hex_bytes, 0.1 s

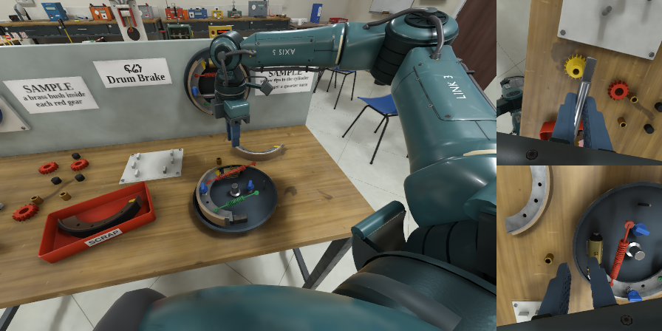R -41 295 425, -1 100 0, 42 1 -91, 22. L -590 281 182, 0 100 0, -20 0 98, 10. Base. Head -29 43. Camera 435, 0 68 73, 100 0 0

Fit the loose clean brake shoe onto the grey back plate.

9117CF80B7FB805840CCC800800800800800800FFF800800800800800
